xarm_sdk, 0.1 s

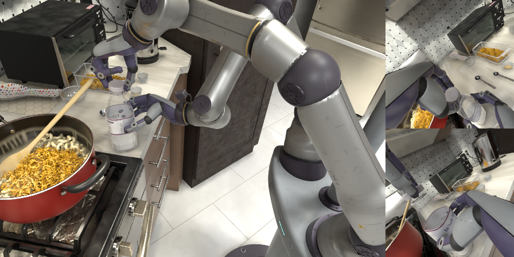R 592 -103 89, 88 33 -35, 35 -94 1, 62, tips 17 9 137, 26 87 138, 5 87 138, -15 85 134. L 602 -95 207, 7 -3 -100, -94 32 -8, 33, tips 18 -27 137, 25 -77 138, 6 -76 138, -11 -27 71. Camera 432 522 579, -3 -77 -64, -100 0 6
right.set_servo_cartesian([591.6, -103.3, 88.8, 178.4, -69.4, 22.2])
right.set_gripper_position(499)
right.move_thumb(17.2, 8.5, 137.1)
right.move_index(25.8, 87.4, 138.5)
right.move_middle(5.5, 86.7, 137.9)
right.move_ring(-14.8, 84.8, 133.5)
left.set_servo_cartesian([601.7, -95.0, 207.4, -175.7, -0.6, -108.7])
left.set_gripper_position(266)
left.move_thumb(18.0, -26.6, 136.6)
left.move_index(24.8, -76.7, 137.8)
left.move_middle(5.5, -75.7, 138.2)
left.move_ring(-11.0, -27.5, 70.8)

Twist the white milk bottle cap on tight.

right.set_servo_cartesian([591.7, -103.5, 88.6, 178.8, -69.4, 21.8])
right.set_gripper_position(382)
right.move_thumb(18.5, 19.3, 136.9)
right.move_index(26.8, 82.5, 138.0)
right.move_middle(4.5, 82.9, 137.0)
right.move_ring(-15.8, 84.6, 133.4)
left.set_servo_cartesian([602.7, -96.0, 206.4, -175.6, -0.5, -108.7])
left.set_gripper_position(146)
left.move_thumb(19.5, -50.6, 129.7)
left.move_index(23.8, -64.7, 134.8)
left.move_middle(5.5, -64.4, 134.2)
left.move_ring(-10.9, -27.5, 70.7)
